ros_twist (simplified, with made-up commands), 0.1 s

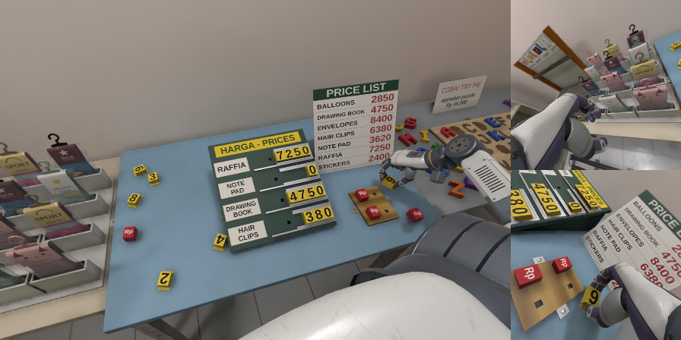R 327 -672 59, 2 -1 -100, 97 24 2, 29, tips 15 26 124, 24 70 125, 7 70 125, -10 40 60, -21 40 54. L 469 390 264, 0 1 -100, -97 -25 0, 37, tips 15 -20 124, 24 -73 125, 6 -73 125, -10 -41 66, -21 -39 59. Base. Head -31 49. Camera 116 -40 695, 56 -33 -76, -51 -86 0

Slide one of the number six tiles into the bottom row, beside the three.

right_twist: {linear: {x: 0.015, y: 0.222, z: 0.058}, angular: {x: -0.12, y: -0.16, z: 1.40}}
right_gripper: {position: 0.014}
right_thumb: {thumb_x: -0.005, thumb_y: -0.025, thumb_z: 0.010}
right_index: {index_x: 0.002, index_y: 0.011, index_z: 0.000}
right_middle: {middle_x: 0.000, middle_y: 0.011, middle_z: 0.002}
right_ring: {ring_x: 0.000, ring_y: 0.005, ring_z: -0.012}
right_little: {little_x: 0.000, little_y: 0.000, little_z: 0.000}
left_twist: {linear: {x: 0.000, y: 0.000, z: 0.000}, angular: {x: 0.00, y: 0.00, z: 0.00}}
left_gripper: {position: 0.037}
left_thumb: {thumb_x: 0.000, thumb_y: 0.000, thumb_z: 0.000}
left_index: {index_x: 0.000, index_y: 0.000, index_z: 0.000}
left_middle: {middle_x: 0.000, middle_y: 0.000, middle_z: 0.000}
left_ring: {ring_x: 0.000, ring_y: 0.000, ring_z: 0.000}
left_little: {little_x: 0.000, little_y: 0.000, little_z: 0.000}
cmd_vel: {linear: {x: 0.000, y: 0.000}, angular: {z: 0.00}}
head: {pan: 0.00, tilt: 0.00}
